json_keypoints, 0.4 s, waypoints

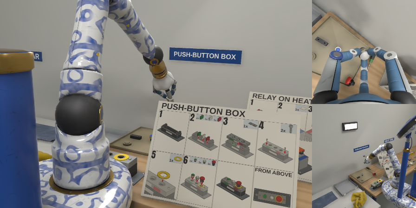R 640 -5 222, 70 0 -72, 10 -99 9, 20, tips 0 -17 145, 14 9 145, -18 10 145. Base. Camera -474 -435 468, 89 39 -23, 41 -91 3
{"arm": {"points": [556.7, -5.4, 308.5, 638.2, 14.9, 220.4, 642.2, -25.2, 224.2], "thumb": [0.0, -17.0, 144.9], "index": [14.5, 9.3, 144.9], "middle": [-17.6, 10.2, 145.5]}, "base": [0.0, 0.0, 0.000]}

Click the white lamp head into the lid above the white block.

{"arm": {"points": [554.2, -3.0, 310.4, 637.1, 16.8, 223.6, 640.2, -23.9, 226.8], "thumb": [0.0, 11.2, 126.8], "index": [-19.8, -9.1, 116.0], "middle": [18.3, -13.2, 114.4]}, "base": [0.0, 0.1, 0.000]}
